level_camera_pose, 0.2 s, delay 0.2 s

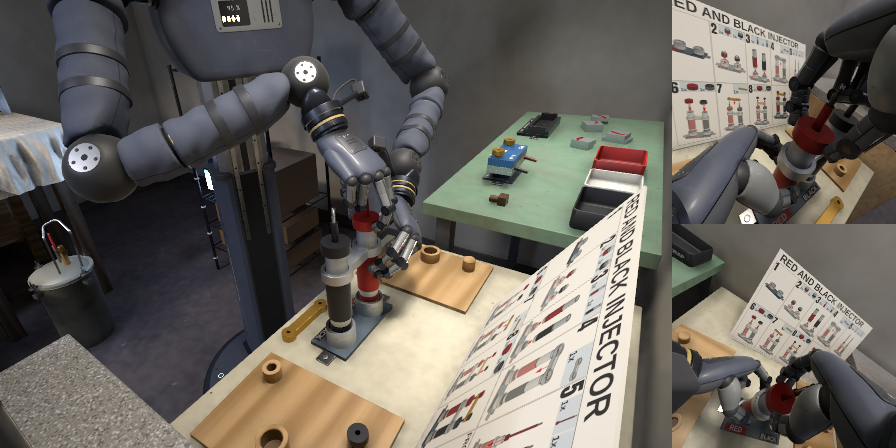R 32 282 547, 0 100 0, 69 0 -72, 37, tips 12 21 124, 25 72 125, 7 75 126, -10 42 56, -22 41 51. L 35 370 545, -68 57 -46, -56 0 83, 30, tips 15 -24 124, 24 -68 125, 7 -70 125, -10 -43 56, -22 -41 51. Base. Camera 475, -3 47 88, 100 6 0
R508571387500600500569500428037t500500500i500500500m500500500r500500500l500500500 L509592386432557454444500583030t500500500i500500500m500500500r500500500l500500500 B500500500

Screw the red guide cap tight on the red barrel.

R508571386500600500593500463048t501494500i499506500m500506500r501499503l501499503 L509593387433558454443500582015t503473491i497515495m499515494l501501500
